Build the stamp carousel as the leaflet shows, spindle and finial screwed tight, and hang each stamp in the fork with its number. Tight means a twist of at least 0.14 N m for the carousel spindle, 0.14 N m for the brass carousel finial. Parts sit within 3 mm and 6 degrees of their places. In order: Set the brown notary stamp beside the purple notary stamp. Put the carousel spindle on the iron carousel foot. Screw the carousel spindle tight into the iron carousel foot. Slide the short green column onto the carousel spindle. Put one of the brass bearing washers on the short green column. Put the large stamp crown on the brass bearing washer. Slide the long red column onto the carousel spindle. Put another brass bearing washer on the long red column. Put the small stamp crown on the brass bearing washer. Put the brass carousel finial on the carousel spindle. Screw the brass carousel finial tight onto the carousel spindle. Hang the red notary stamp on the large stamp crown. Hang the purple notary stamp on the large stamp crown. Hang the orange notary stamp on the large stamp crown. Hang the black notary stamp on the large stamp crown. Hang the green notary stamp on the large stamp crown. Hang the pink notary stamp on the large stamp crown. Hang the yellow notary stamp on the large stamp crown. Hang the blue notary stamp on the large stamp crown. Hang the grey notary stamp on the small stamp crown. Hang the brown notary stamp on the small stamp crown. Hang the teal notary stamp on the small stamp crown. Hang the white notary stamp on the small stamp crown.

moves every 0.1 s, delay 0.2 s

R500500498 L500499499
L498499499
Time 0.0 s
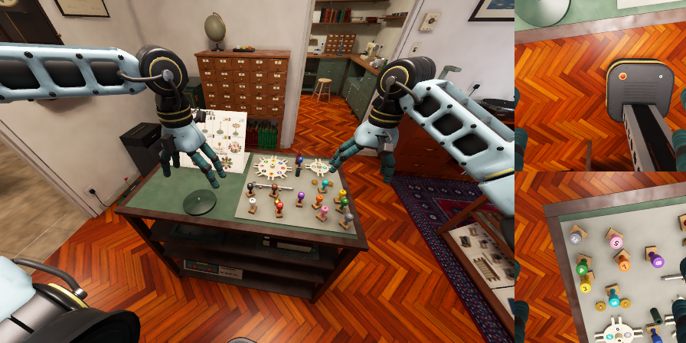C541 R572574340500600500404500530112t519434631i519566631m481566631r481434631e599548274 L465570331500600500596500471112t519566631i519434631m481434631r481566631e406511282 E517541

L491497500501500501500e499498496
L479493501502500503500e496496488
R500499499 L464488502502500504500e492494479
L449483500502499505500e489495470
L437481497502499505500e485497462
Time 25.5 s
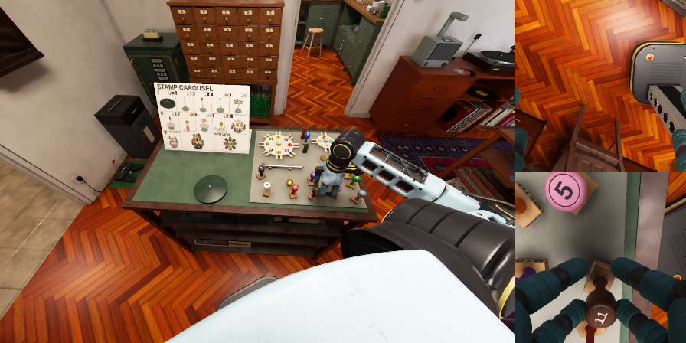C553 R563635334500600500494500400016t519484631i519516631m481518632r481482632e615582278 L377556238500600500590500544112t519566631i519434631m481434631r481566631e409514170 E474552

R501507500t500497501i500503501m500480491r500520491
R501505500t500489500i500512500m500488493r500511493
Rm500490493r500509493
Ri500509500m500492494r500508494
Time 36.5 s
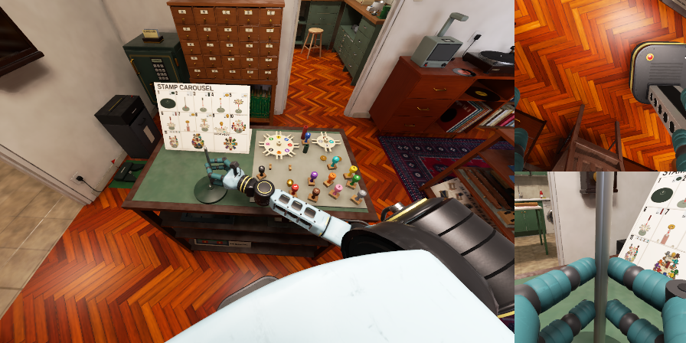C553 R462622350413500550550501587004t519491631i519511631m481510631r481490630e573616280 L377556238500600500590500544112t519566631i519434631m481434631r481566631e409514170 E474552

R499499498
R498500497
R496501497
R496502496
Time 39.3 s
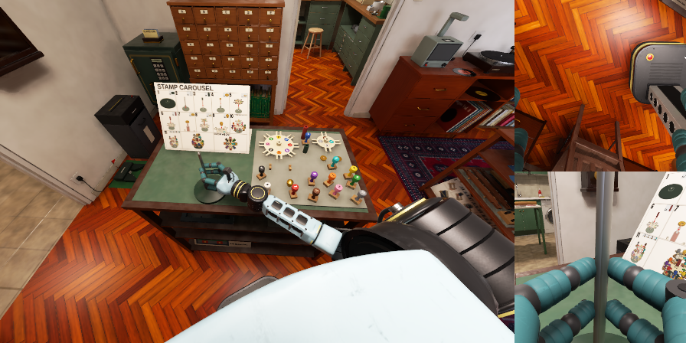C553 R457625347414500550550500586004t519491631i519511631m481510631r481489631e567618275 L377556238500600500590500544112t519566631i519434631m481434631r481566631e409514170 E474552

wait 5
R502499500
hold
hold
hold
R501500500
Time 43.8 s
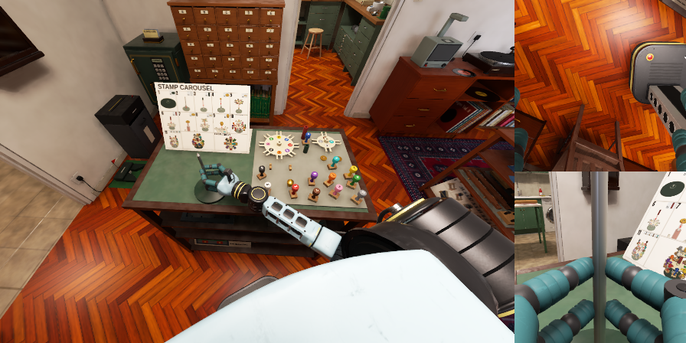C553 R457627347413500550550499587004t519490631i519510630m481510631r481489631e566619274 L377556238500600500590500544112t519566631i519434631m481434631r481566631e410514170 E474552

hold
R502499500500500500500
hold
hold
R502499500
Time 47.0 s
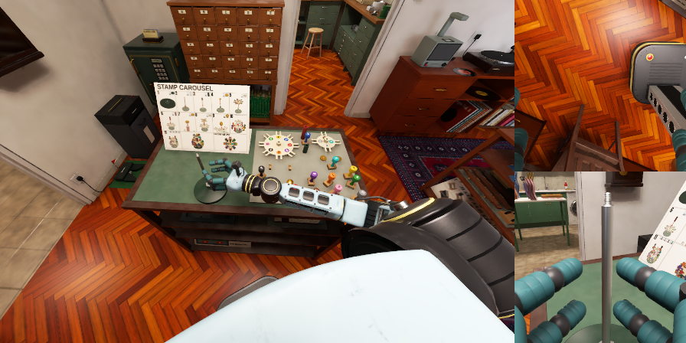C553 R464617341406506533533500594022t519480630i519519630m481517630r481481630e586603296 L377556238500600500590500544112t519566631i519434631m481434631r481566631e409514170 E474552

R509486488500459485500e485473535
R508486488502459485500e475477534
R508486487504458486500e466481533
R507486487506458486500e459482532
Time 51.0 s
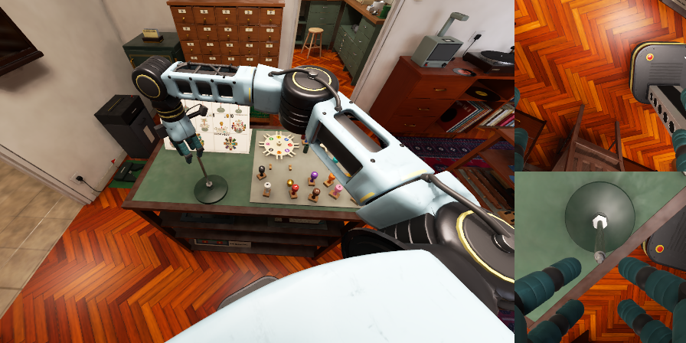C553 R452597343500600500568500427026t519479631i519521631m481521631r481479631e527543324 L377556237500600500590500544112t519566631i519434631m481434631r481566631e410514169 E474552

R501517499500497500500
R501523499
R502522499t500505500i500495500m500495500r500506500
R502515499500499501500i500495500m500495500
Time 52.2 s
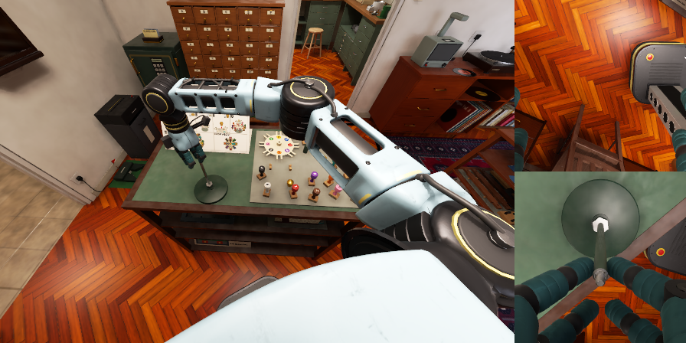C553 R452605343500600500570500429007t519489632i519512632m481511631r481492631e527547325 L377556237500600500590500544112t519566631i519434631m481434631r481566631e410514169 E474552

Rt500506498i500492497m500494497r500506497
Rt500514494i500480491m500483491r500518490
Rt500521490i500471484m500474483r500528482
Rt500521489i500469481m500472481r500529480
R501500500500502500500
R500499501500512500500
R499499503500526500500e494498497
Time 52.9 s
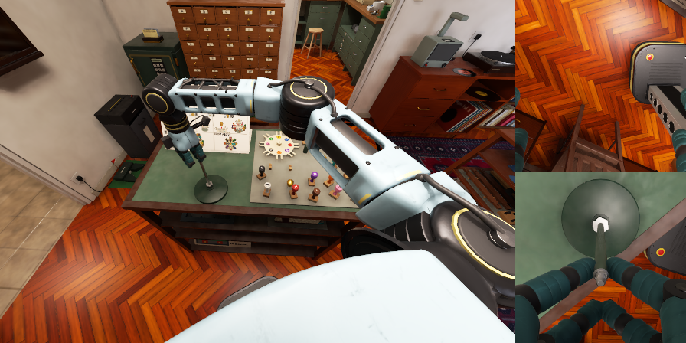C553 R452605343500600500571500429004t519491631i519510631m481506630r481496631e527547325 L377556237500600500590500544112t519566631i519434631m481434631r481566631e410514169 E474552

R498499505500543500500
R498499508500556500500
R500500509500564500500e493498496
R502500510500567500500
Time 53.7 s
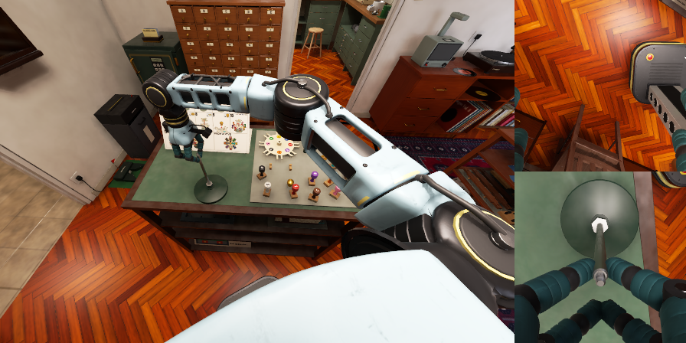C553 R451605348500600500466500406003t518491631i519510631m481506630r481496631e524546323 L377556237500600500590500544112t519566631i519434631m481434631r481566631e410514169 E474552

R510499505500568500500e506496502
R511499503500568500500
R512499501500568500500
R512500499500569500500
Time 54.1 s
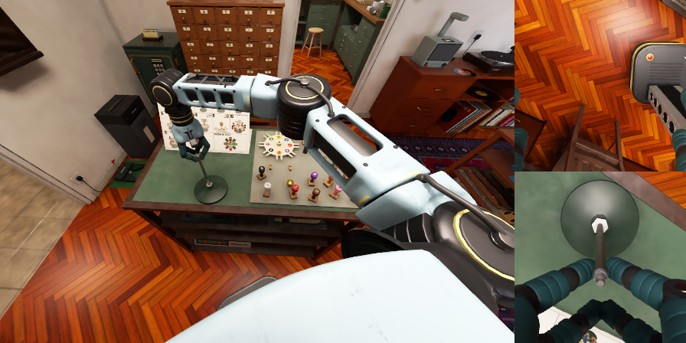C553 R454606351500600500408500460003t518491631i519510631m481506630r481496631e525546324 L377556237500600500590500544112t519566631i519434631m481434631r481566631e410514169 E474552

R512500496500569500500e510495505
R511499494500569500500e511494504
R510499493500568500500e511492503
R508500491500568500500
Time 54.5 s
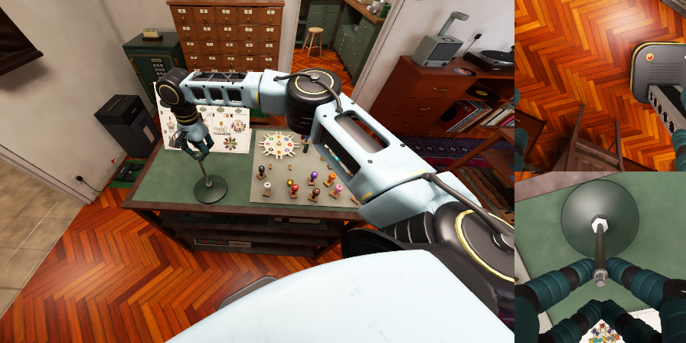C553 R457605351500600500408500539003t518491631i519510631m481506630r481496631e529545326 L377556237500600500590500544112t519566631i519434631m481434631r481566631e409514169 E474552

R506500490500568500500
R505500489500569500500
R502500488500569500500e503495500
R500500488500569500500e500494499
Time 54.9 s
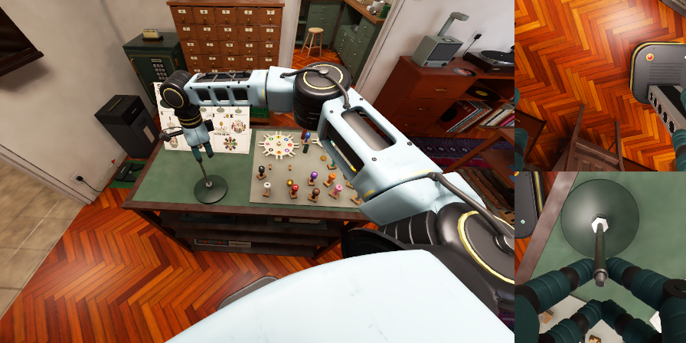C553 R460606348500600500464500593003t518491631i519510631m481506630r481496631e533543327 L377556237500600500590500544112t519566631i519434631m481434631r481566631e409514169 E474552

R498500489500568501500e498494499
R496500490500568501500e496495498
R494500491500568500500e493494496
R493500493500567500500e490493495
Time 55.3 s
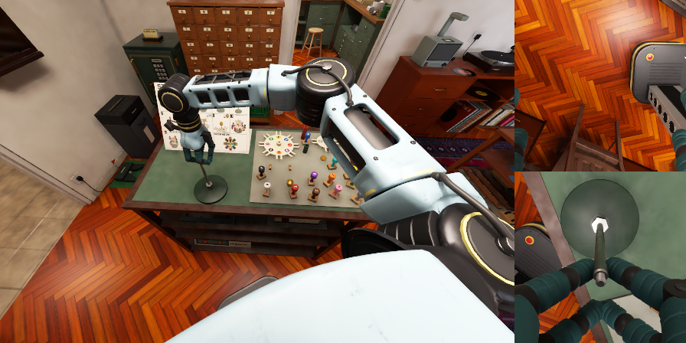C553 R460606345500600500543500590003t518491631i519510631m481506630r481496631e534541327 L377556237500600500590500544112t519566631i519434631m481434631r481566631e409514169 E474552

R493500495500559500500
R494499497500547500500t501515492i499476487m500479487r500522486
R497499498500529501500t500505498i500491497m500492497r500508496
R499500499500514501500t500499500i500501500m500501500r500499500
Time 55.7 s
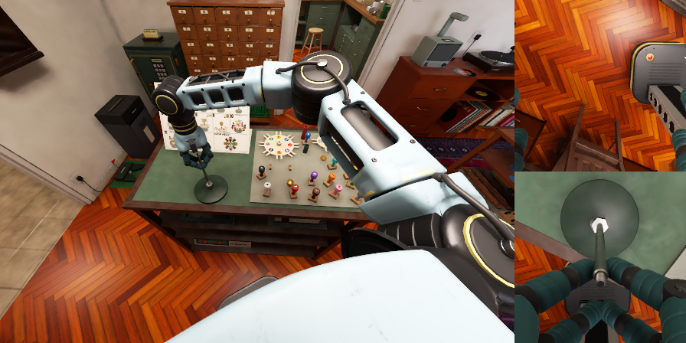C553 R457606342501600500593499537003t518491631i519510631m481506630r481496631e532539326 L377556238500600500590500544112t519566631i519434631m481434631r481566631e409514170 E474552

Rt500497500i500503500m500503500r500497500
Rt500495500i500505500m500505500r500495500
Rt501489500i500511499m500511500r500487500
hold
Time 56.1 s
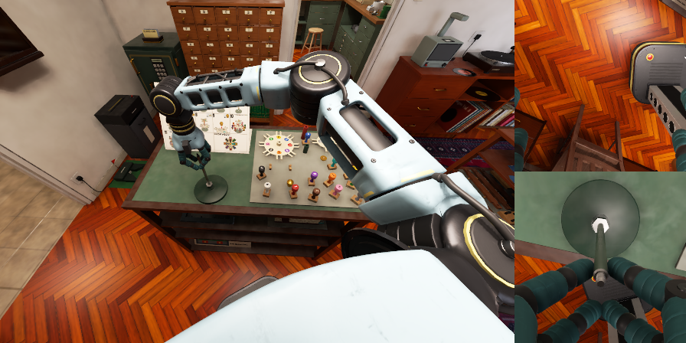C553 R457606342500600500598500519007t518489631i519512631m481508631r481494631e531539325 L377556238500600500590500544112t519566631i519434631m481434631r481566631e409514169 E474552

Rt501495500i500505500m500508500r500490500
Rm500505500
Rt500501500i500498500
hold
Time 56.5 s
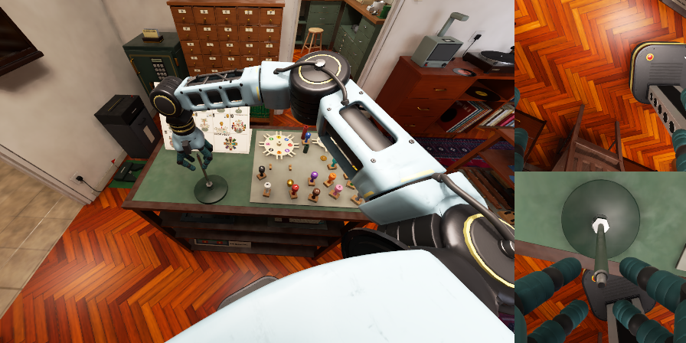C553 R457606342500600500598500519026t519479631i519522631m481518631r481482631e531539325 L377556237500600500590500544112t519566631i519434631m481434631r481566631e410514169 E474552

Ri500499500
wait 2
R504498500500488500500
R507498501500474499500
R509498503500456499500
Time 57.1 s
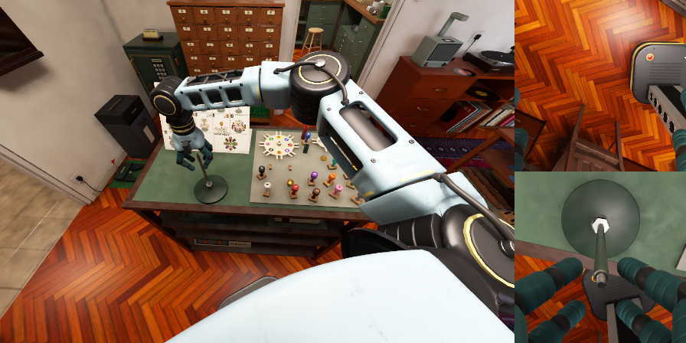C553 R457606342500600500598500520024t519480631i519520631m481520631r481480631e531539325 L377556237500600500590500544112t519566631i519434631m481434631r481566631e410514169 E474552

R510499504500443500500e506502503
R510499507500435500500
R509500508500433500500
R506500509500432500500
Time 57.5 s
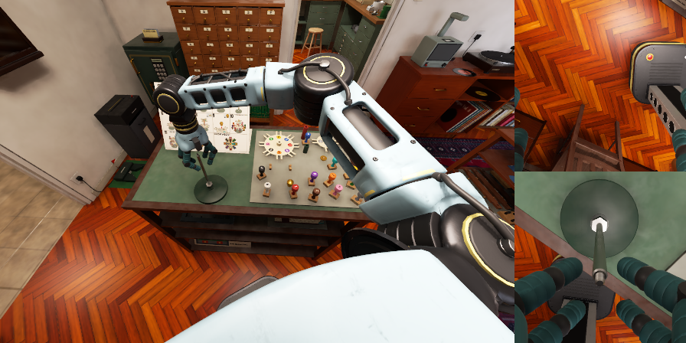C553 R459605343500600500575499566024t519480631i519520631m481520631r481480631e533540326 L377556237500600500590500544112t519566631i519434631m481434631r481566631e410514169 E474552

R504500510500431500500e501506501
R502499511500431500500e498505500
R500499510500431500500e496505499
R498499509500431500500e493508499
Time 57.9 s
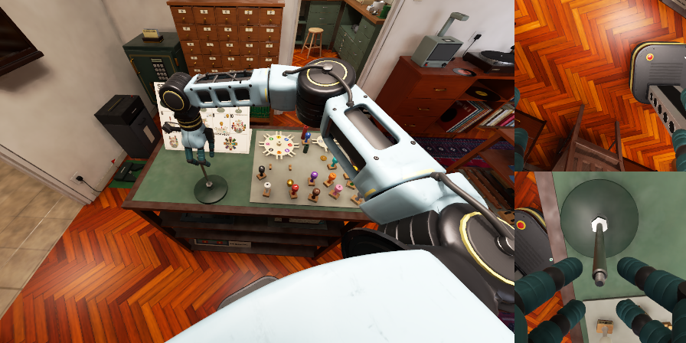C553 R461606346500600501504499600024t519480631i519520631m481520631r481480631e535542327 L377556237500600500590500544112t519566631i519434631m481434631r481566631e410514169 E474552

R496500509500431500500e490508498
R494500507500432500500e488507497
R492500505500432500500e487504495
R491500503500431501500
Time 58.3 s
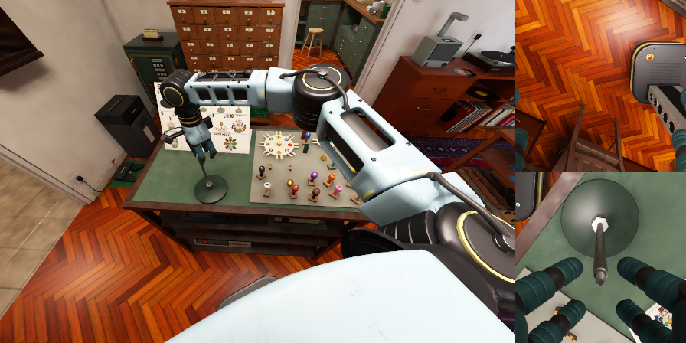C553 R459606350500600500430500571024t519480631i519520631m481520631r481480631e533544327 L377556237500600500590500544112t519566631i519434631m481434631r481566631e410514169 E474552

R491499502500431501500
R491499500500431500500
R491499497501431500500e488503494
R492500495500431500500e488501494
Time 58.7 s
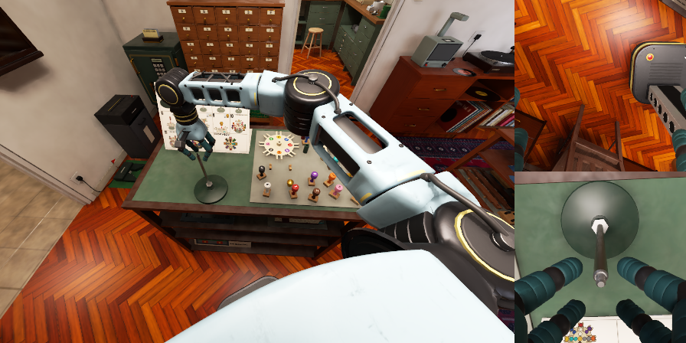C553 R456605351500600500400500498024t519480631i519520631m481520631r481480631e529545326 L377556237500600500590500544112t519566631i519434631m481434631r481566631e410514169 E474552

R492499493500431501500
R494499491500432500500
R496500490500432501500
R498500489501432500500e498501499
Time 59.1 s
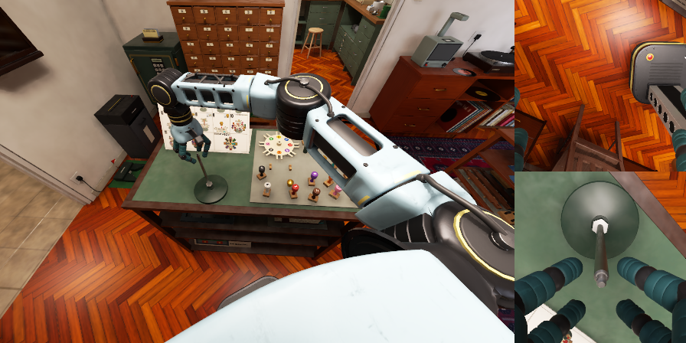C553 R453605350500600499433499426024t519480631i519520631m481520631r481480631e525546324 L377556237500600500590500544112t519566631i519434631m481434631r481566631e410514169 E474552

R500500489500431500500e501499499
R502499488500431500500
R504499489500433500500
R505499491500442501500
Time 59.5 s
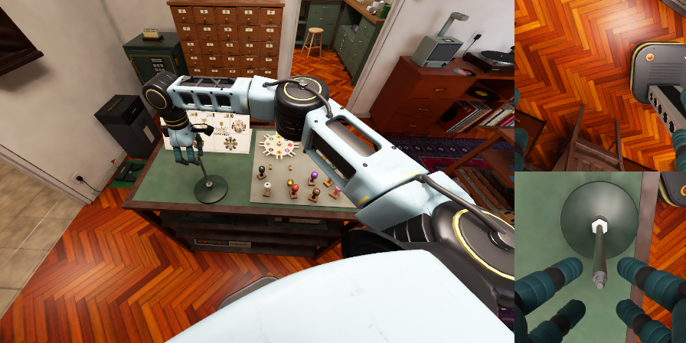C553 R451605346500600500508499400024t519480631i519520631m481520631r481480631e525547324 L377556237500600500590500544112t519566631i519434631m481434631r481566631e410514169 E474552

R506499493500453500500t500504500i500495500m500495500r500505500
R505499496500471500500
R503500498500486500500t500504500i500495500r500505500
Rt500504500i500495500m500495500r500505500
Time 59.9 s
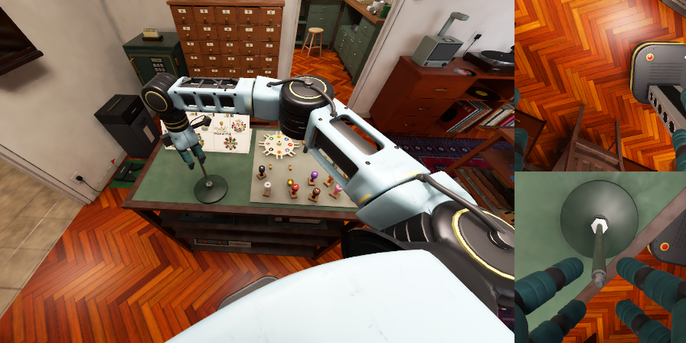C553 R453605344500600500567500426021t519481631i519518631m481519631r481482631e527547325 L377556237500600500590500544112t519566631i519434631m481434631r481566631e410514169 E474552

Rt500504500i500495500m500495500r500505500
Rt500504500i500495500r500505500
R502499499t500504500i500495500m500495500r500505500
Rt500504500i500497500m500495500r500505500
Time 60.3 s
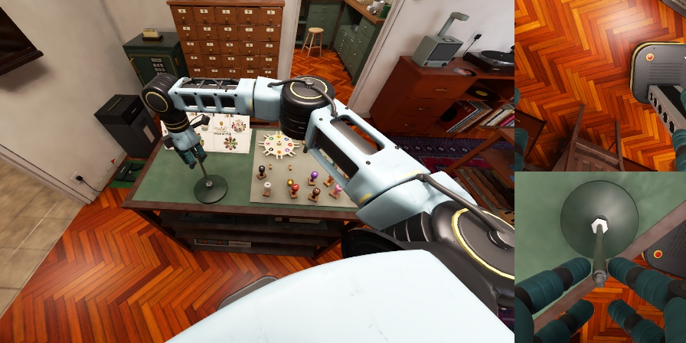C553 R453605343500600500572500431010t519486631i519513631m481513631r481488631e527547325 L377556237500600500590500544112t519566631i519434631m481434631r481566631e410514169 E474552

Rt500499500i500500499r500505500
Rt500499500i500500499m500495500r500505500
Rt500501499i500498499m500497500r500502500
Rt500510497i500486495m500489495r500511495
Rt500517492i500475487m500479487r500522486
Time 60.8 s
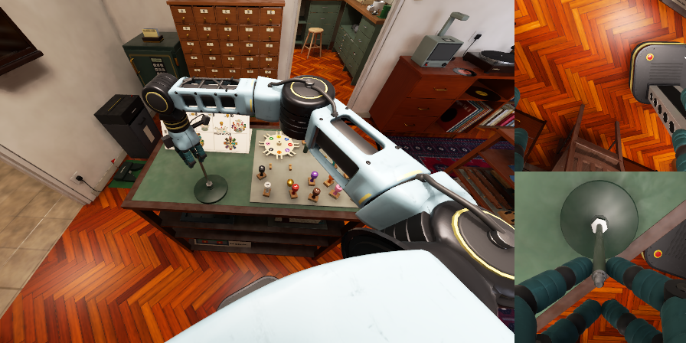C553 R453605343500600500572500431009t519487631i519512631m481508631r481494631e527547325 L377556237500600500590500544112t519566631i519434631m481434631r481566631e410514169 E474552

Rt500522489i500469481m500472481r500529480
R501499499500502500500
R500499501500512500500e496497498
R499499502500525500500i500470481
R498499505500543500500
R498499508500556500500
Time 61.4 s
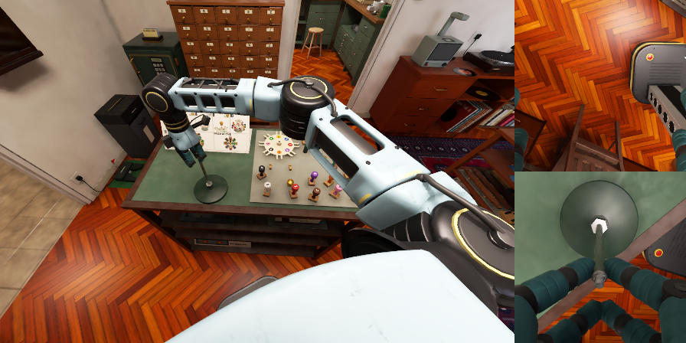C553 R453605343500600500571499430003t519490630i519509631m481505630r481496630e527547325 L377556237500600500590500544112t519566631i519434631m481434631r481566631e410514169 E474552

R499499509500564500500e494498496
R501499510501567500500
R503499510501568500500
R505499510500569500500
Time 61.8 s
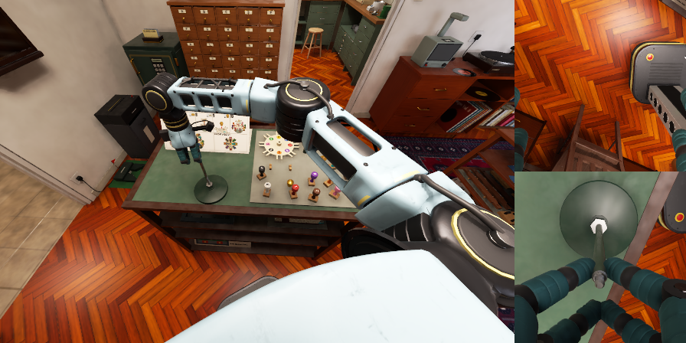C553 R452606346500600499518499402003t519490630i519509631m481505630r481496630e525548324 L377556237500600500590500544112t519566631i519434631m481434631r481566631e410514169 E474552

R507499509500569500500e501498500
R509499508500568500500e504496501
R511499506500568500500
R512499504500568500500
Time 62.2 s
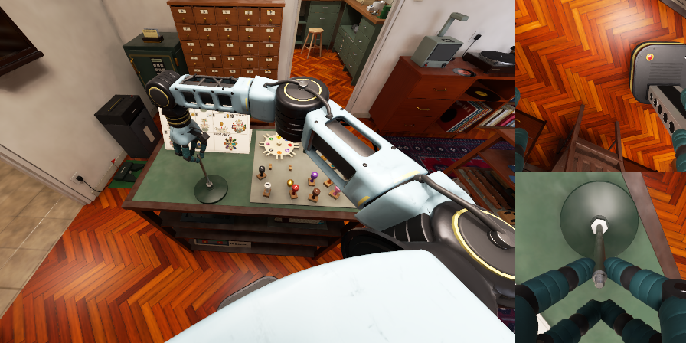C553 R452606349500600499441499419003t519490630i519509631m481505630r481496630e525547324 L377556237500600500590500544112t519566631i519434631m481434631r481566631e410514169 E474552

R513499502500569500500
R513499500500569500500e511494504
R513499498500568500500
R512499496500568500500
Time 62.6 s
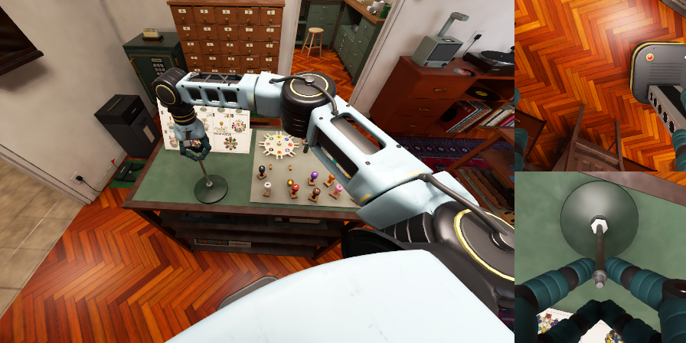C553 R455605351500600500401500486003t519490630i519510631m481505630r481496630e528546325 L377556237500600500590500544112t519566631i519434631m481434631r481566631e410514169 E474552

R511499494500568500500
R510499492500568500500e507496503
R509499491500568500500e506494502
R507499489499569500500e505493501
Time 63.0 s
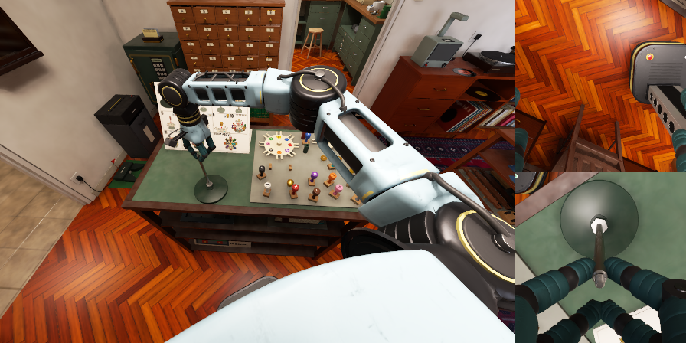C553 R459606350500600501422499562003t519490630i519510631m481505630r481496630e532544327 L377556237500600500590500544112t519566631i519434631m481434631r481566631e410514169 E474552

R504499489499569500500e502492499
R502499488500569500500
R500499488500568500500
R498499489500568500500
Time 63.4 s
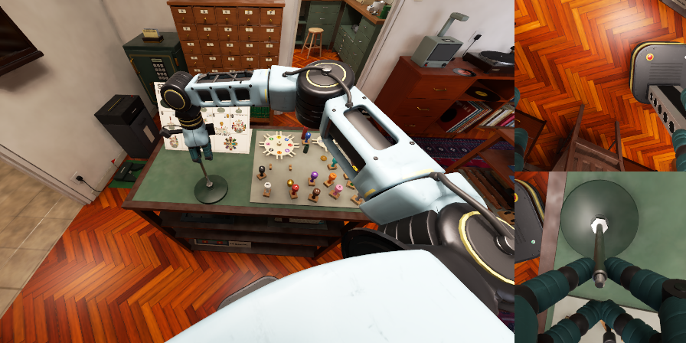C553 R461606347500600500491500600003t519490630i519509631m481505630r481496630e535542327 L377556237500600500590500544112t519566631i519434631m481434631r481566631e410514169 E474552

R496500490500568500500e493496497
R495500492500567500500e491495496
R494499494500559501500e491495496
R495499496500547501500t500515493i500476486m500479487r500521487
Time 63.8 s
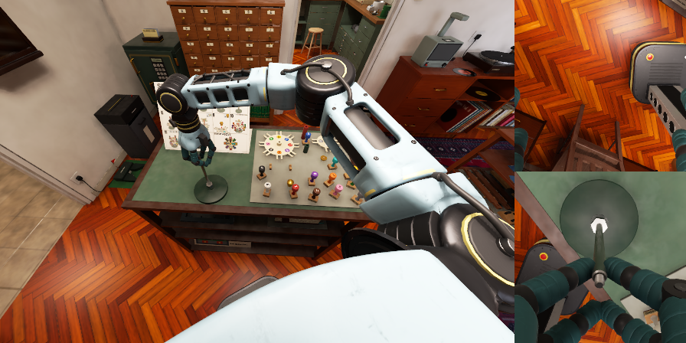C553 R460606344501600500558499581003t519490630i519509631m481505630r481496630e534540327 L377556237500600500590500544112t519566631i519434631m481434631r481566631e410514169 E474552

R498499497500529500500t500505498i500491496m500493496r500508496
R500499498500514500500t500499500i500501500m500501500r500499500
Rt500497500i500503500m500503500r500497500
Rt500496500i500505500m500505500r500495500
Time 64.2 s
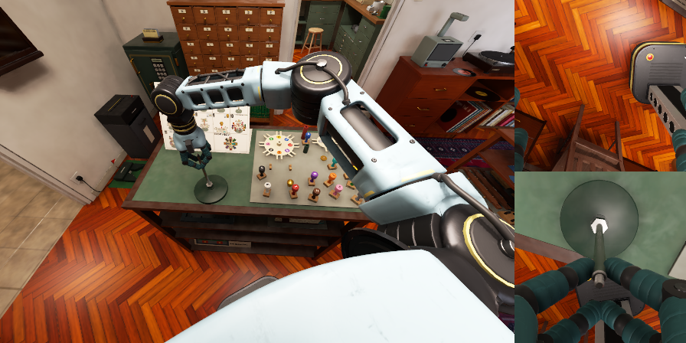C553 R457606342500600500597500526004t519489631i519510631m481506630r481495630e531539326 L377556237500600500590500544112t519566631i519434631m481434631r481566631e410514169 E474552

Rt500490500i500510500m500511500r500487500
Rm500511500
Rt500496500i500506500
Ri500502500r500495500
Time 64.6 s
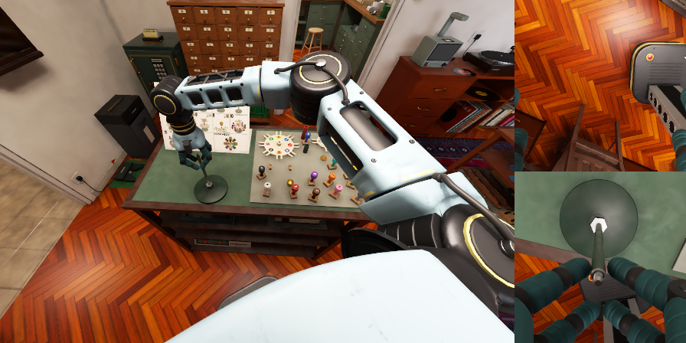C553 R457606342501600500598499522014t519484631i519514631m481511630r481490631e531539326 L377556237500600500590500544112t519566631i519434631m481434631r481566631e410514169 E474552

hold
hold
Rm500501501
hold
